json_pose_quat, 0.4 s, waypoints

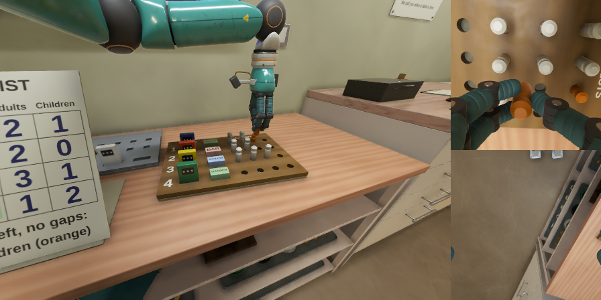R 318 -192 1294, 0 0 -100, 0 100 0, 126, tips 0 -75 146, 12 74 147, -12 74 147. L 527 299 898, -1 -1 -100, 54 84 -1, 8, tips 0 12 145, 12 -12 146, -12 -13 147. Base. Head 46 30. Camera 171 65 1057, 60 62 -51, 72 -70 0
{"right": {"position": [0.318, -0.192, 1.294], "rotation": [0.001, 0.000, 1.000, -0.001], "gripper": 0.126, "thumb": [0.000, -0.075, 0.146], "index": [0.012, 0.074, 0.147], "middle": [-0.012, 0.074, 0.147]}, "left": {"position": [0.527, 0.299, 0.898], "rotation": [0.001, -0.282, -0.959, 0.006], "gripper": 0.008, "thumb": [0.000, 0.012, 0.145], "index": [0.012, -0.012, 0.146], "middle": [-0.012, -0.013, 0.147]}, "base": [0.000, 0.000, 0.000], "head": [0.800, 0.532]}

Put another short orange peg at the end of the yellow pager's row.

{"right": {"rotation": [0.000, 0.000, 1.000, 0.000]}, "left": {"position": [0.570, 0.239, 0.857], "rotation": [-0.002, -0.274, -0.962, 0.005], "gripper": 0.000, "thumb": [0.000, 0.004, 0.142], "index": [0.012, -0.006, 0.144], "middle": [-0.012, -0.003, 0.143]}}
